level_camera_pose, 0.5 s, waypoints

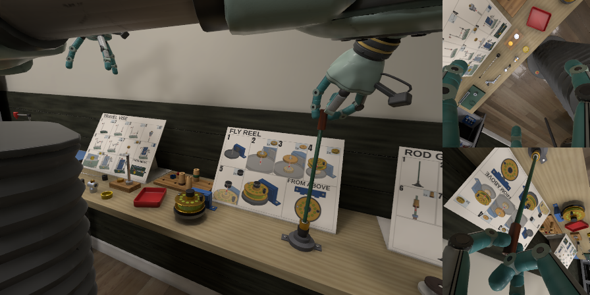R 238 29 459, -9 80 60, -100 -7 -6, 19, tips 0 -17 136, -18 -10 95, -11 9 149. L -424 -80 717, 0 100 0, 76 0 -65, 142, tips 0 82 147, 71 -41 147, -71 -41 147. Base. Camera 378, 1 24 97, 100 -5 0
R560507365491580560400493494019t500500500i500500500m500500500 L394480429500600500576500435142t500500500i500500500m500500500 B500500500

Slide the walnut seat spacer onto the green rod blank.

R559556365491580560400493494015t500501500m502496498
